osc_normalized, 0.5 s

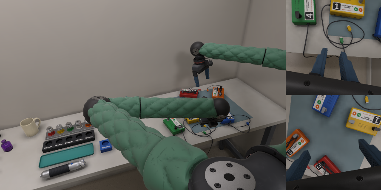R 907 -200 214, -15 -15 -98, -47 88 -6, 101. L 621 -61 136, 50 -7 -86, -13 -99 0, 26. Camera -66 406 845, 82 -18 -54, -26 -96 -8

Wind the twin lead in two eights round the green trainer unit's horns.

[-0.024, 0.170, -0.051, -0.123, -0.202, -0.515, -0.85, -0.010, -0.216, -0.216, 0.008, 0.018, -0.006, 0.53]
